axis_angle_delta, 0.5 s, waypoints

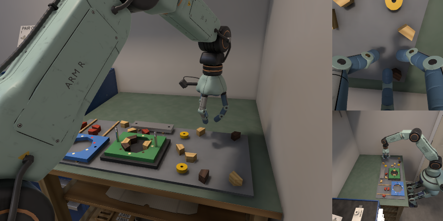R 515 -206 101, -2 2 -100, 91 -41 -2, 30, tips 0 -23 147, 20 12 147, -20 11 147. Base. Camera -138 -256 417, 87 27 -41, 28 -96 -4

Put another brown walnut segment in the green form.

position: 3.2 -8.7 -3.9; rotation: -0.11 -0.06 -0.99 8.9; gripper: 3.0; thumb: 0.0 0.0 0.0; index: 0.0 0.0 0.0; middle: 0.1 0.0 0.0
base: 0.0 0.0 0.0
